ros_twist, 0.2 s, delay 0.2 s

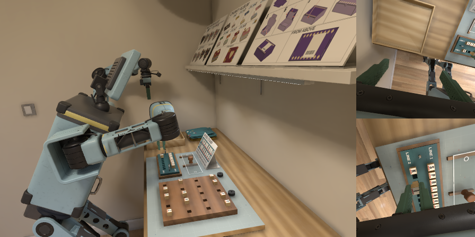R 389 79 111, 0 0 -100, 100 1 0, 16. L 358 394 352, 0 0 -100, 0 -100 0, 110. Base. Camera 326 -1093 554, 14 96 -24, 98 -16 -8

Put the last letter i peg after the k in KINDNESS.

right_twist: {linear: {x: -0.001, y: -0.001, z: -0.017}, angular: {x: 0.00, y: 0.00, z: 0.00}}
right_gripper: {position: 0.000}
left_twist: {linear: {x: 0.000, y: 0.000, z: 0.000}, angular: {x: 0.00, y: 0.00, z: 0.00}}
left_gripper: {position: 0.110}
cmd_vel: {linear: {x: 0.000, y: 0.000}, angular: {z: 0.00}}
